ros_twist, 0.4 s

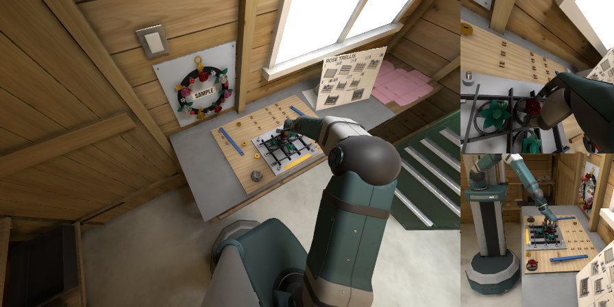R 450 518 878, -4 -7 -100, 60 80 -8, 23, tips 16 20 124, 15 72 125, 6 45 63. Base. Head 63 63. Camera -31 230 1585, 21 41 -89, 89 -45 0

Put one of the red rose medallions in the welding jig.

twist: {linear: {x: -0.009, y: -0.008, z: -0.030}, angular: {x: 0.16, y: -0.15, z: 0.03}}
gripper: {position: 0.008}
thumb: {thumb_x: 0.000, thumb_y: 0.000, thumb_z: 0.000}
index: {index_x: 0.000, index_y: 0.000, index_z: 0.000}
middle: {middle_x: 0.000, middle_y: 0.000, middle_z: 0.000}
cmd_vel: {linear: {x: 0.000, y: 0.000}, angular: {z: 0.000}}
head: {pan: 0.00, tilt: 0.00}
